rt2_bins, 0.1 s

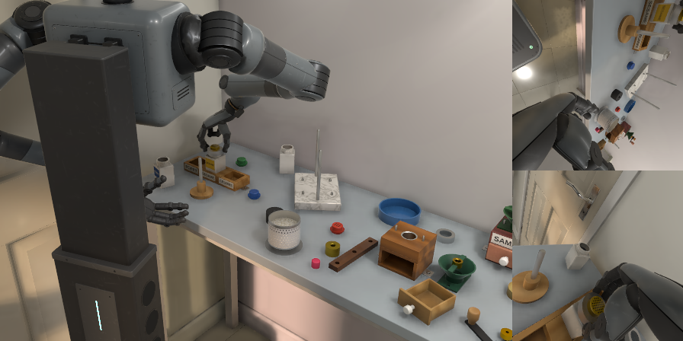R 490 -12 106, -1 1 -100, -12 99 1, 46, tips 17 15 124, 26 78 124, 6 77 124, -13 40 66. L 100 -67 143, 20 -91 35, -35 27 90, 96, tips 17 13 122, 29 -106 123, 6 -107 125, -18 -107 121. Base. Camera -967 -681 818, 84 30 -45, 34 -94 0

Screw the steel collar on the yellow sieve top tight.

0 128 128 127 126 128 103 133 128 128 128 128 131 128 128 127 128 128 128 128 128 128 128 128 128 128 0 128 128 128 128 128 128 128 128 128 128 128 128 128 128 128
